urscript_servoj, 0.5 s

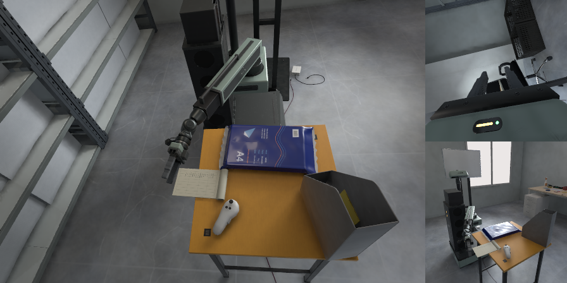R joints 117 94 62 -15 -153, -297 -791 9, -25 -96 -12, 2 12 -99, 46. Torso joints 260. Camera 70 -1276 900, -17 59 -79, 99 8 -15
servoj([2.0497, 0.094, 1.0848, -0.2543, -2.6776])
rq_move(149)
set_torso([0.260])

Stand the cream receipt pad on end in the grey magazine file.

servoj([2.0482, 0.093, 1.1916, -0.3137, -2.7772])
rq_move(128)
set_torso([0.258])
